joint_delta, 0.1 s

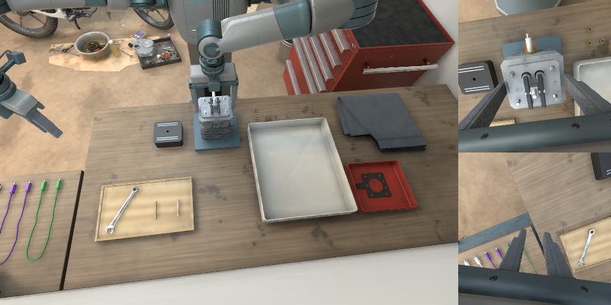R joints 126 67 -115 94 -76 97 -124, 559 -511 226, 0 0 -100, 52 85 0, 33. L joints 113 14 -102 112 -71 77 -87, 480 -20 172, 1 0 -100, 1 100 0, 113. Torso joints 671. Base. Camera 973 -44 813, -43 7 -90, 12 99 2

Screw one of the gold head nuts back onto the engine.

L502499502498503502499500 B500500500
